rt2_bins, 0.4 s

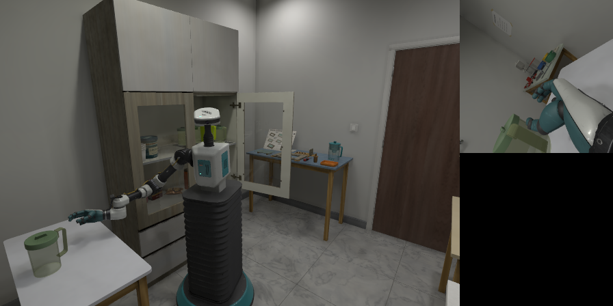R 570 -529 940, 100 -2 9, -2 -100 1, 44, tips 15 18 124, 24 76 126, 6 76 125, -10 40 66, -21 39 60. Base. Camera 1318 678 1558, -90 -37 -23, -38 92 -1

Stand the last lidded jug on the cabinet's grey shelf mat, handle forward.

0 156 149 122 128 128 128 138 128 128 128 128 128 128 128 128 128 128 128 128 128 128 128 128 128 128
